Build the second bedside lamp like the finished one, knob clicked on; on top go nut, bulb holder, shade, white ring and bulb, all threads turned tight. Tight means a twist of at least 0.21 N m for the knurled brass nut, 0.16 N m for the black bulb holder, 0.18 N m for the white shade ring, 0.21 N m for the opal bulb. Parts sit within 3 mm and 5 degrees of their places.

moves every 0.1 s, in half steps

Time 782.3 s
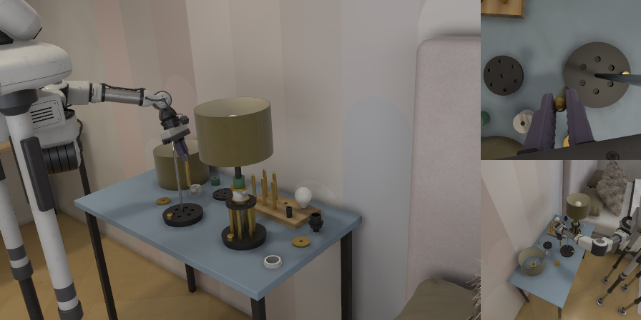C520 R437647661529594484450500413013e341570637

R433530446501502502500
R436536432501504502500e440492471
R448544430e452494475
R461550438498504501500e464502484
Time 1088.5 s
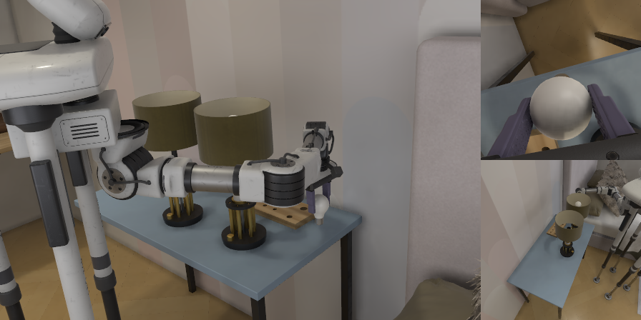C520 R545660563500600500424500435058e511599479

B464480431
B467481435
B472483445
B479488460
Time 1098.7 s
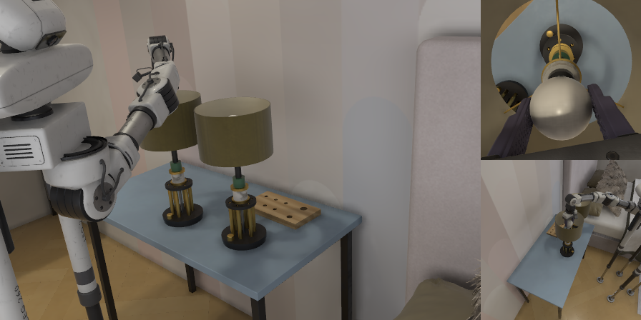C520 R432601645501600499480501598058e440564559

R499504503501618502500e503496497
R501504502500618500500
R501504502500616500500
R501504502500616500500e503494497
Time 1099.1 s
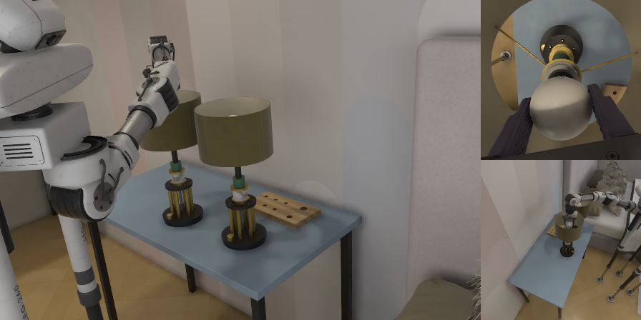C520 R432601646500600499557501582058e440563559

R500504500500610500500
R500502500500572500500
R500502500500530500500
hold
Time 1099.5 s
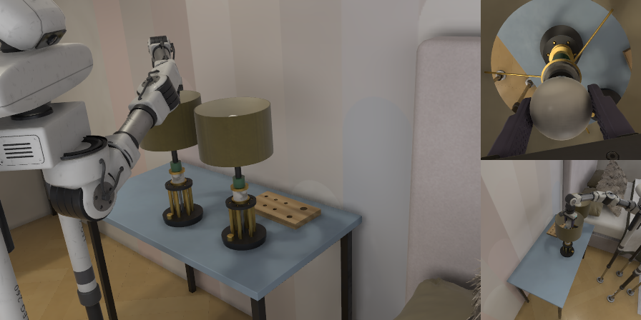C520 R432601646500600500591500542058e441562558

hold
R500502500500500500510
hold
hold
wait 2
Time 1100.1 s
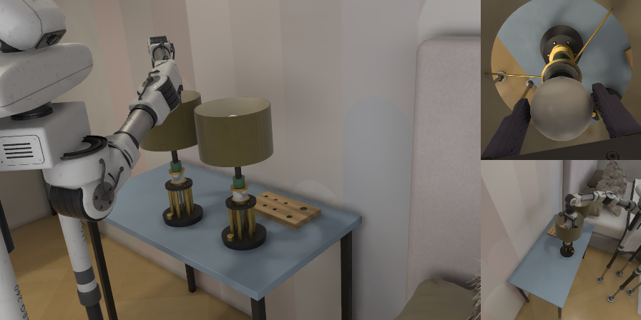C520 R432601646500600500591500542068e441562558

hold
R500500500500492500500
R500500500500454500500
R500500500500412500500e496502501
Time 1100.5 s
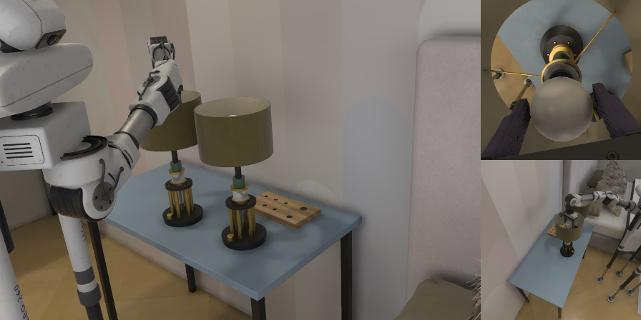C520 R432601646500600500585500552068e441563558

R500500500500386500500
R500498500502382499500
R500500500502382499500e503502503
R502500499501382497500
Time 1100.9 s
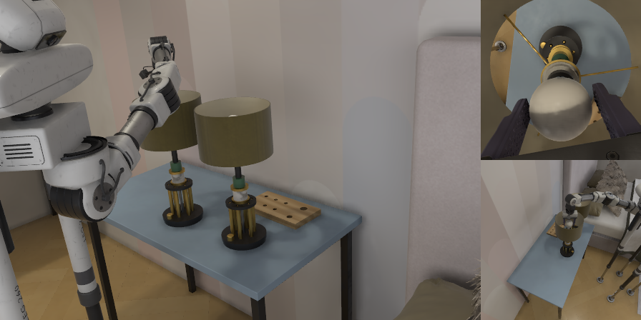C520 R432601646500600500522500598068e441563558

R500500500499382498500
R500500500500382500500e500502500
R500500500500382500500
R502500499502382499500
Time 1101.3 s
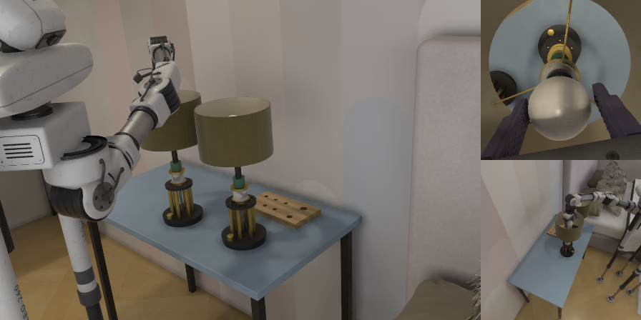C520 R432601646500600500444500583068e442564558

R500502500502382499500
R500500500502382499500e503502501
R500498500499382498500
R500498500499382498500
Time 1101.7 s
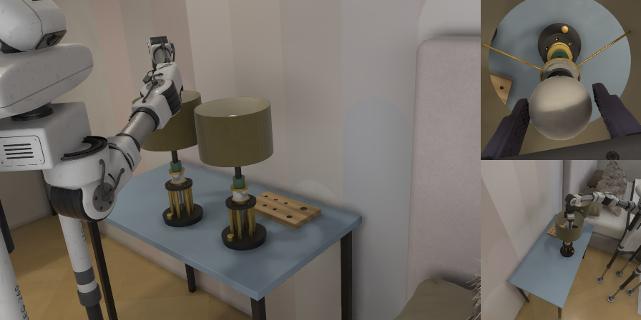C520 R432601646500600500401500515068e442565559

R498500501502382499500e503500501
R500502500502382499500
R502500499502382499500
R500500500499382498500
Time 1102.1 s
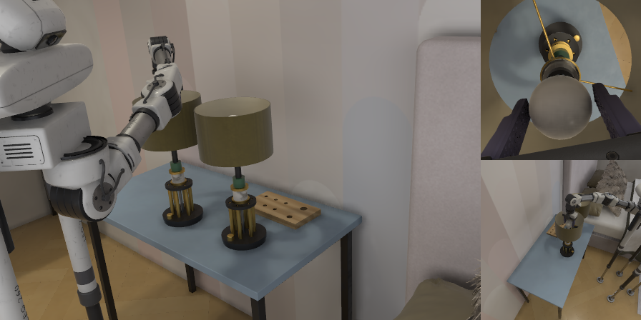C520 R432601646500600500422500437068e443566559

R500500500499382498500e496500500
R498500501502382499500
R502498499502382499500
R502500499500382500500
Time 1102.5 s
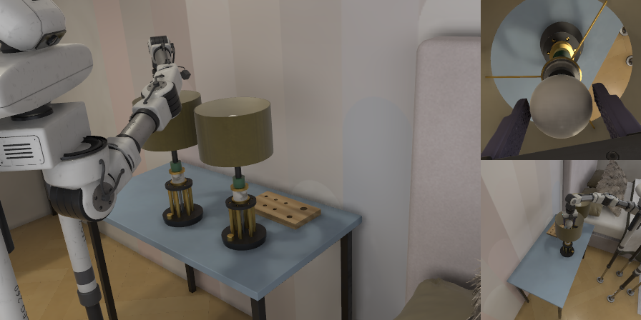C520 R432601646500600500493500400068e442566559

R500500500499382498500e496500500
R498500501502382499500
R500498500502382499500
R502500499502382499500e503500501
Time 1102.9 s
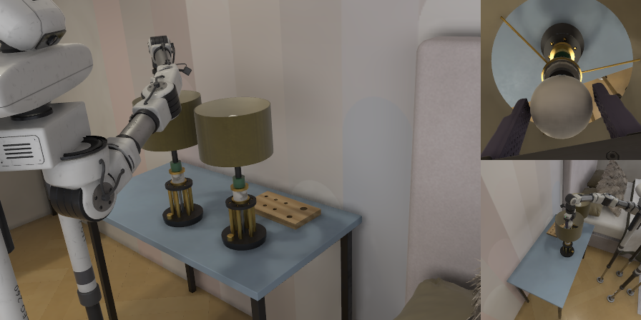C520 R432601645499600500568500427068e442567559

R500500500502382499500
R500500500501390497500
R500500500500428500500
R500500500500470500500
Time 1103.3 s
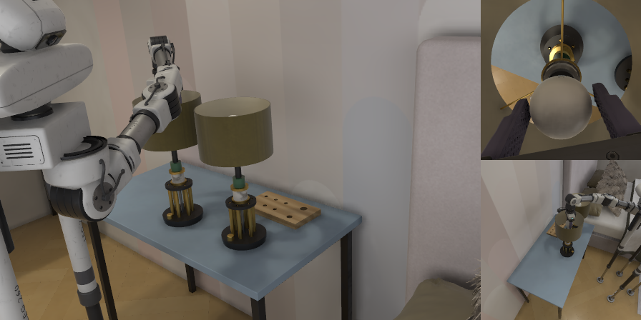C520 R432601645500600500599500489068e442567559

hold
R500500500500500500496
hold
hold
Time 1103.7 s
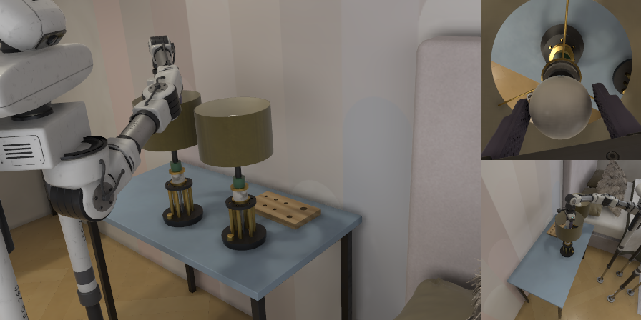C520 R432601645500600500600500491068e442567559

hold
hold
R500500500500500500496
hold
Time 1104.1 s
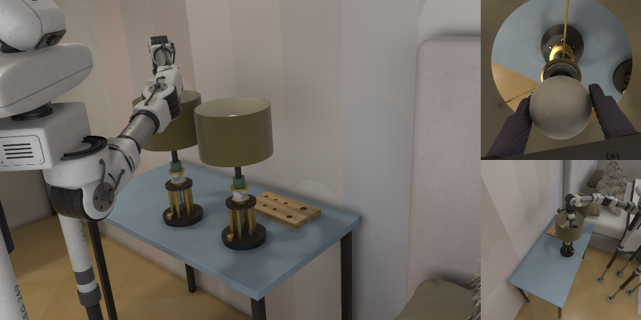C520 R432601645500600500600500491060e442567559

R500500500500500500496
hold
R500500500500500500496
R500500500500508500500
R500500500500546500500
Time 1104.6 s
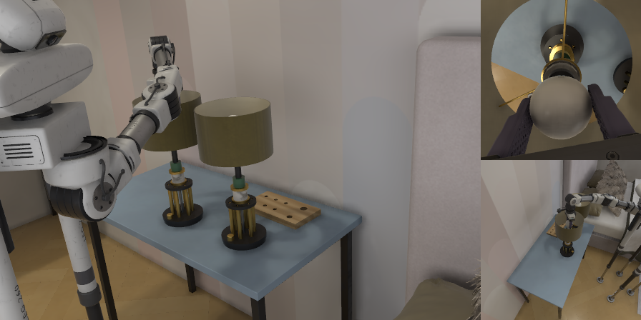C520 R432601646500600500599500487058e442567559

R500500500500588500500e501494497
R500502500498612501500
R500502500498618501500
R500502500498618501500e500496496
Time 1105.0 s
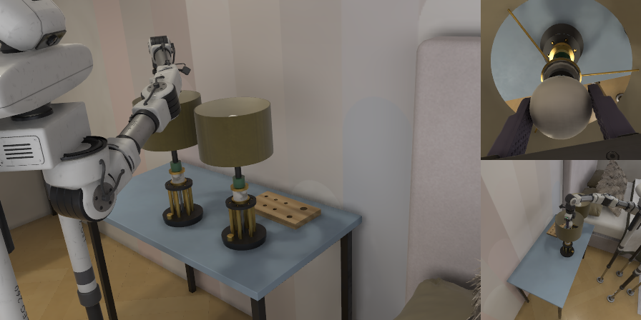C520 R432601646500600499562500422058e442567559

R500502500500618500500
R500502500500618500500
R500502500499618503500
R500502500499618503500e501496497
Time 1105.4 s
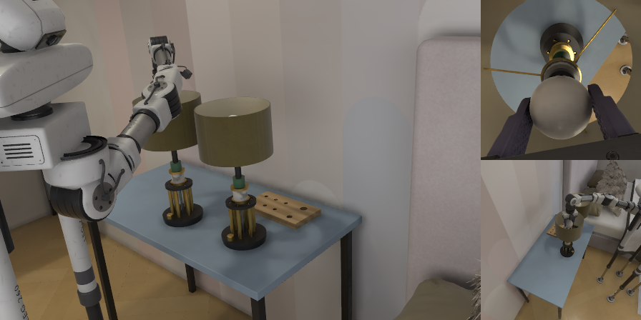C520 R432601645500600500486500401058e443566559

R500502500498620501500
R500502500498620501500
R500502500498618501500e499496498
R500502500499618503500
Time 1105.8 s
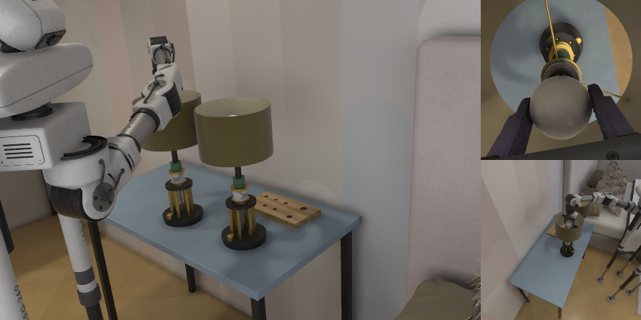C520 R432601645501600500418501443058e443565559

R500502500499618503500
R500502500499618503500
R498502501499618503500e494494500
R498502501499620503500
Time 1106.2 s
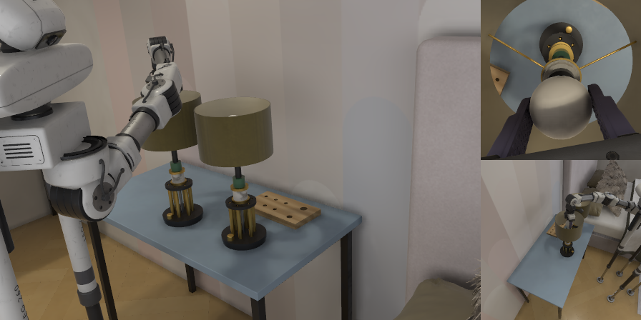C520 R432601645501600500402501522058e443565558

R498502501499620503500
R500502500500618504500
R500502500501618504500e506494498
R500502500501618502500
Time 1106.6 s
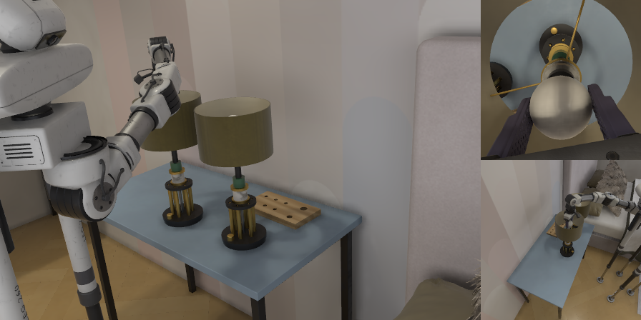C520 R432601645501600499450501587058e442564559

R500502500501618502500
R500502500501618502500e502494499
R500502500501618502500
R500502500500618500500
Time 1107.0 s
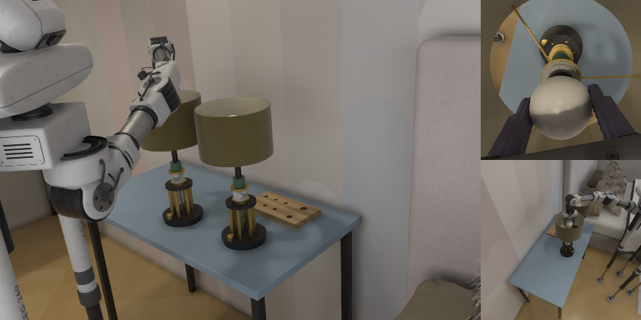C520 R432601645500600499530501596058e442563558

R500502500500618500500
R500502500500620500500e499492498
R500502500498612501500
R500502500498572501500
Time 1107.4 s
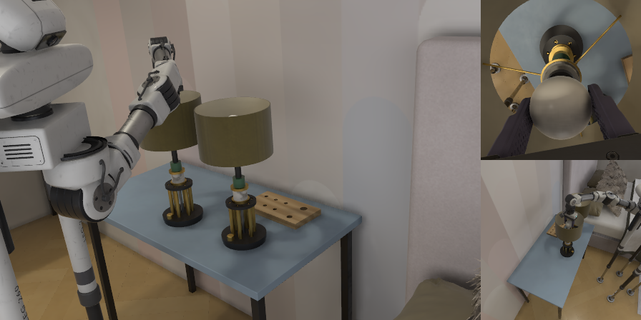C520 R432601646500600499588500547058e441562558

R500502500500530500500
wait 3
R500500500500500500510
hold
hold
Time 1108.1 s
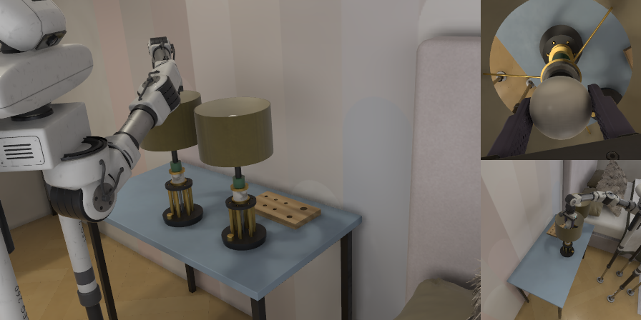C520 R432601646500600500591500541058e441562558

hold
hold
hold
R500500500500474500500
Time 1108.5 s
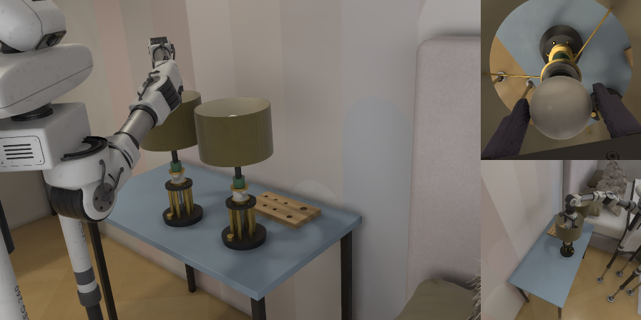C520 R432601646500600500591500542068e441562558

R500500500500432500500
R500500500500396500500e501502502
R500500500500384500500
R500500500502382499500
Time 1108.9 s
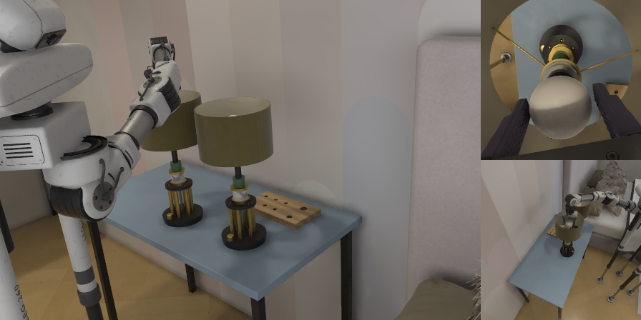C520 R432601646500600499542501591068e442563558

R500502500502382499500e503502501
R500500500501382497500
R500498500499382498500
R500500500500382500500
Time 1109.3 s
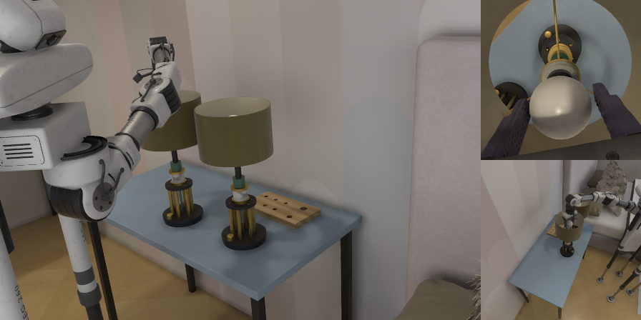C520 R432601645500600499462501593068e442564558

R500502500500382500500e503502497
R500500500502382499500
R500498500502382499500
R500500500500382500500
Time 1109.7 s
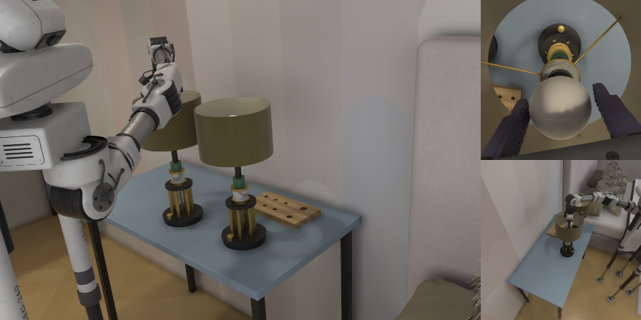C520 R432602645500600500406500535068e443565558

R502500499499382498500e500502500
R500500500501382497500
R500500500502382499500
R500502500500382500500e499502498
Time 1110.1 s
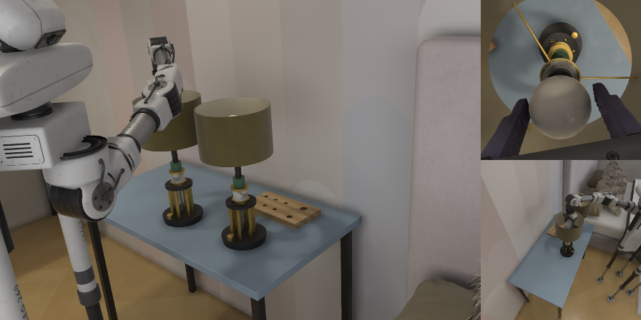C520 R432602645500600500411500455068e443566559

R500502500500382500500
R500498500502382499500
R500498500502382499500
R502500499501382497500e499498503
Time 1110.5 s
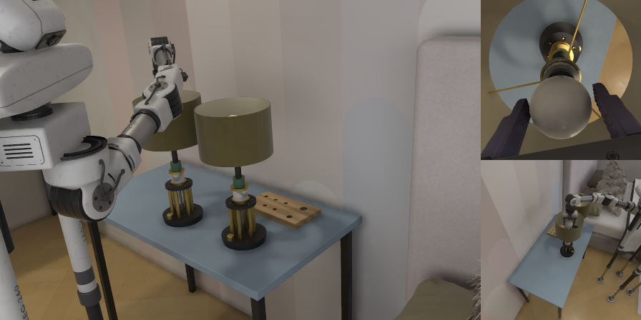C520 R432602645499600500472500404068e443566559

R500502500501382497500
R500500500502382499500
R500500500500382500500
R501500502499382498500e494500500
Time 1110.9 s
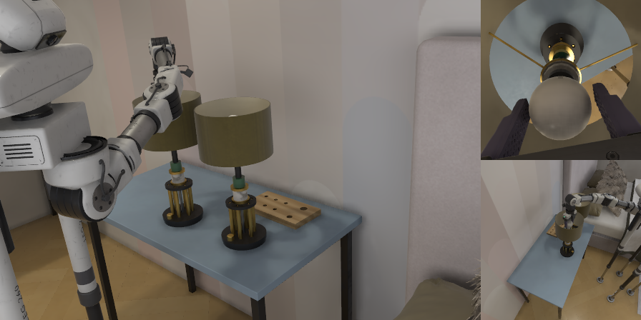C520 R432602645499600500551500414068e443567559

R498500501501382497500
R500498500502382499500
R502500499500382500500
R500500500500406500500e497498499
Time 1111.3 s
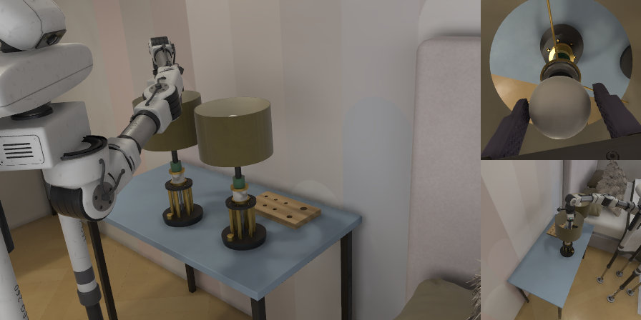C520 R432602645500600499598500478068e443568559

R498502501500450500500
hold
R500500500
R500500500500500500496
hold
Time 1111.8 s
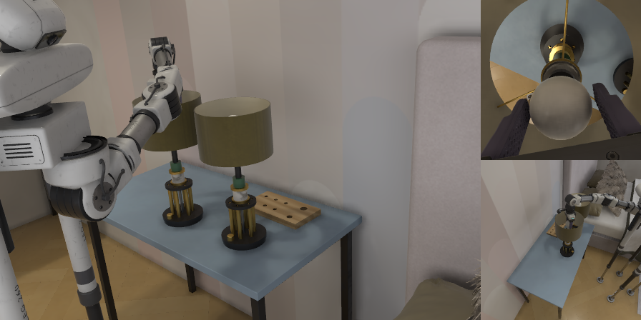C520 R432602645500600499600500491068e442567559

hold
hold
R500500500500500500496
hold
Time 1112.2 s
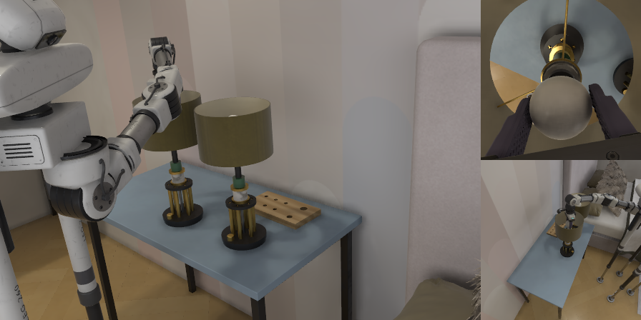C520 R432602645500600499600500491060e442567559

R500500500500500500496
hold
R500500500500502500496
hold
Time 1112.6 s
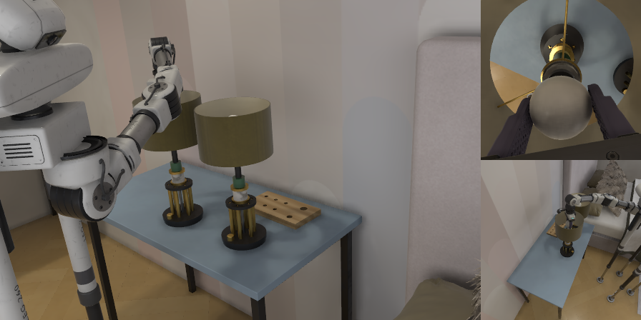C520 R432602645500600499600500490058e442567559

R500500500500524500496
R500500500500568500500
R500500500500602500500
R500500500500616500500e501496497
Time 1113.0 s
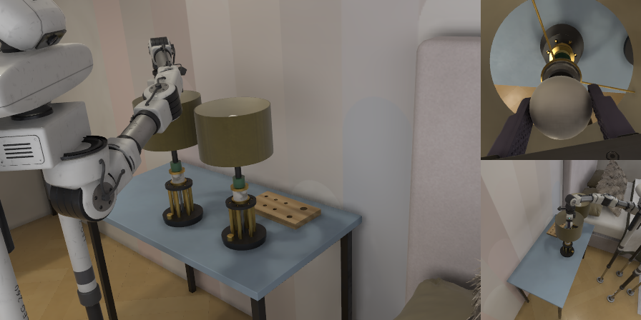C520 R432602645500600500583500444058e443567559

R500500500500618500500
R500500500499618503500
R500500500499618503500e501496497
R500500500498618501500
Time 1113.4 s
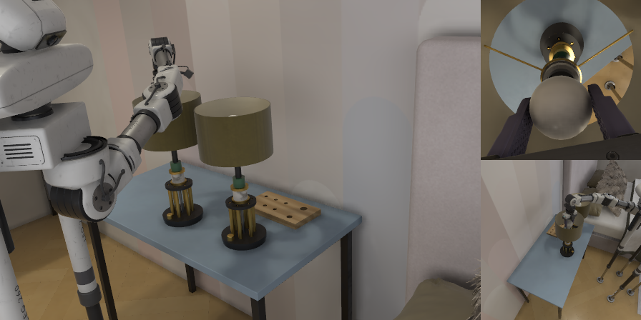C520 R432602645499600500516500401058e443567559

R500500500500618500500
R500500500498618501500e500498496
R500500500498620501500
R500500500498620501500
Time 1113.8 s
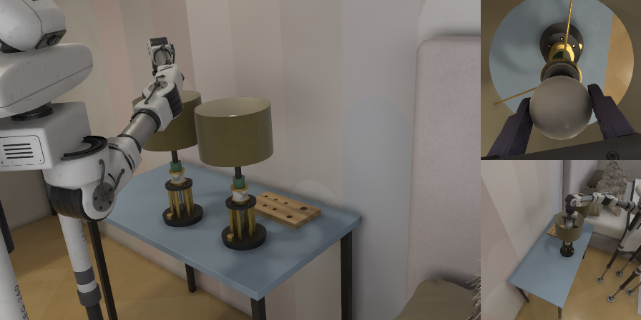C520 R432602646500600500438500422058e443566559

R500500500499618503500e497496499
R500500500499618503500
R500500500499618503500
R500500500499618503500e498496501
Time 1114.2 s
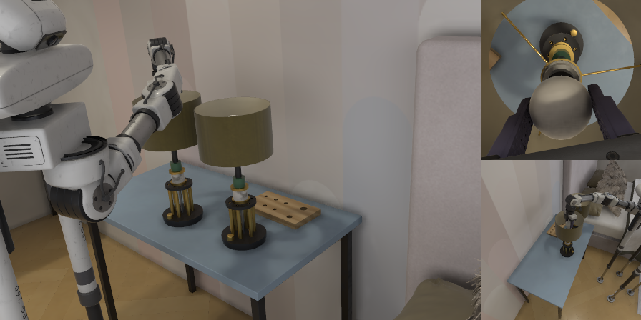C520 R432602645501600500400501492058e443566559

R500500500500618504500
R500500500500618504500
R500500500500618504500e499496498
R500500500501618504500
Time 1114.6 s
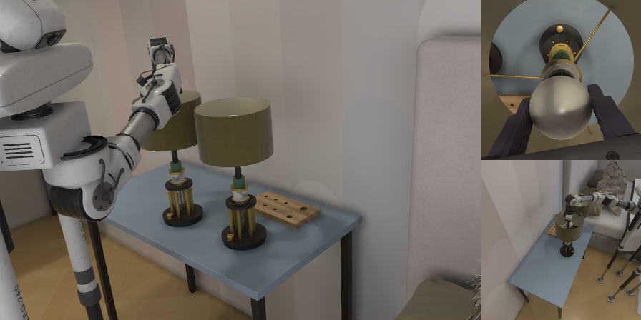C520 R432602645501600499426501567058e442565559

R500500500501618502500
R500500500501618502500e501496497
R500500500501620502500
R500500500501620502500
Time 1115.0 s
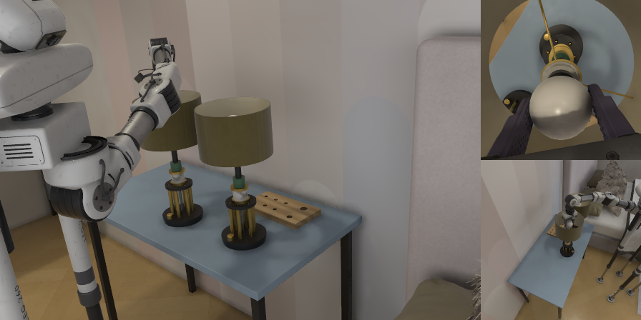C520 R432602645500600499500501600058e442564559

R500500500500618500500e502494495
R500500500500618500500
R500500500500618500500
R500500500500618500500e499494498
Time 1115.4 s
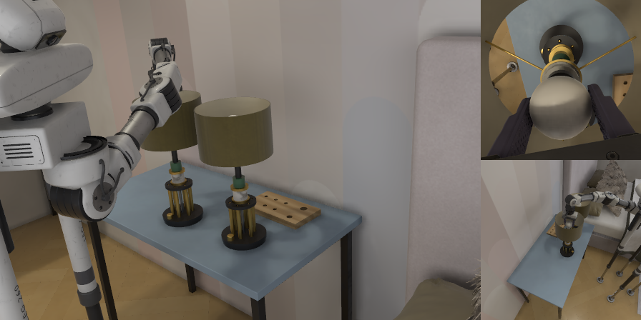C520 R432602645500600500573501569058e442563558

R500500500500594500500
R500500500500550500500
hold
hold
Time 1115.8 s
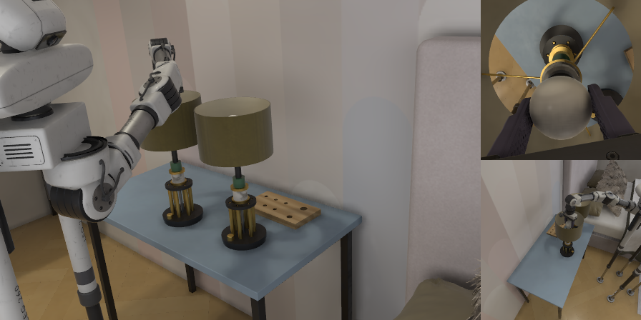C520 R432602645500600500591500542058e442563558

R500500500500500500510
hold
hold
hold
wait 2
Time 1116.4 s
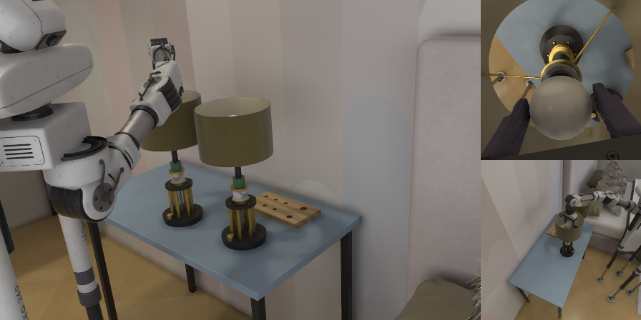C520 R432602645500600500591500542068e442563558

R500500500500492500500
R500500500500456500500
R500500500500414500500
R500500500500388500500e499500498
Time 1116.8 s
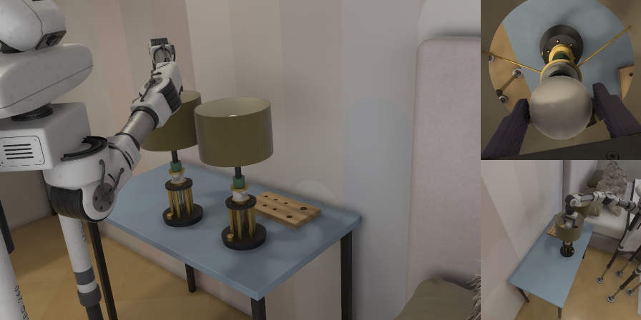C520 R432602645500600499568501573068e442564558

R500500500502384499500
R500500500501384497500
R500500500501382497500
R500500500500382500500e500502500
